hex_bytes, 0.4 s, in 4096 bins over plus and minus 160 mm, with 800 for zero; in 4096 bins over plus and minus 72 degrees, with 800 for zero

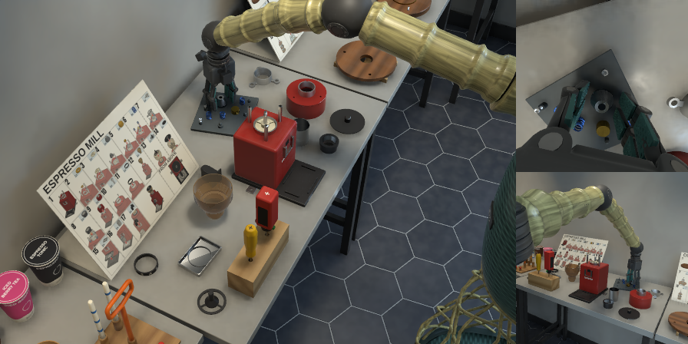R -118 1418 1533, 0 100 0, 84 0 54, 53. Base. Camera 1452, 0 75 66, 100 0 0

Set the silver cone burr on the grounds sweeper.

7F9800851800800800BBF800800800
